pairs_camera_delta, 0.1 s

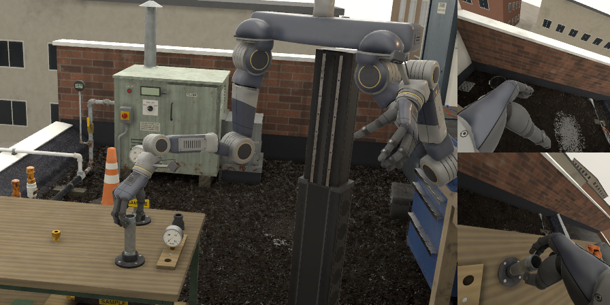R -290 199 1630, -6 96 28, -63 19 -75, 41, tips 15 19 125, 24 74 125, 6 75 126, -10 40 66, -21 39 60. L 315 -14 1222, -78 62 10, -26 -47 84, 96, tips 15 12 123, 21 -106 124, 4 -106 125, -13 -107 122, -28 -104 102. Base. Camera 803, 5 -96 -28

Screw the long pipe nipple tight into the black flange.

R: position x=-2 y=+1 z=+3 rotation rx=+1.4 ry=-23.9 rz=-7.1 thumb thumb_x=+0 thumb_y=+0 thumb_z=+0 middle middle_x=+0 middle_y=+1 middle_z=+0 ring ring_x=+0 ring_y=+0 ring_z=+0 little little_x=+0 little_y=+0 little_z=+0 | L: position x=+0 y=+0 z=+0 | base forward=+0 left=+0 turn_left=+0.0
